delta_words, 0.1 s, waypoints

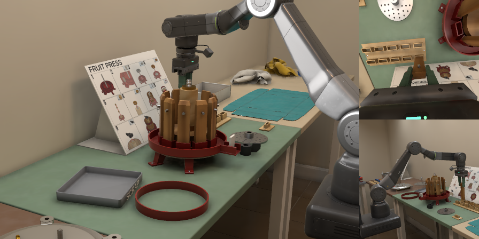R 27 389 1669, 0 100 1, -47 0 -88, 33. Base. Camera 542, 1 28 96, 100 -2 0

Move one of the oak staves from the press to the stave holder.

R down 5 near 1 close 33 B500500500
